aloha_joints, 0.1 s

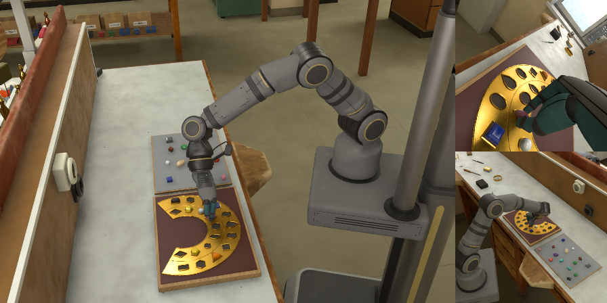R joints -37 35 -13 90 52 64 -113, 412 300 29, 0 1 -100, -37 93 1, 2, tips 13 29 105, 13 50 106, 5 37 57. Torso joints 533. Base. Camera 154 1106 808, 20 -79 -57, -97 -23 -3
[-0.639, 0.608, -0.225, 1.572, 0.902, 1.113, -1.975, 0.02, 0.013, 0.029, 0.105, 0.013, 0.050, 0.106, 0.005, 0.037, 0.057, 0.533, 0.000, 0.000, 0.000]

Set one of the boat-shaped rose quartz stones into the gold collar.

[-0.638, 0.610, -0.223, 1.574, 0.903, 1.110, -1.977, 0.00, 0.013, 0.030, 0.105, 0.013, 0.050, 0.107, 0.005, 0.037, 0.057, 0.533, 0.000, 0.000, 0.000]
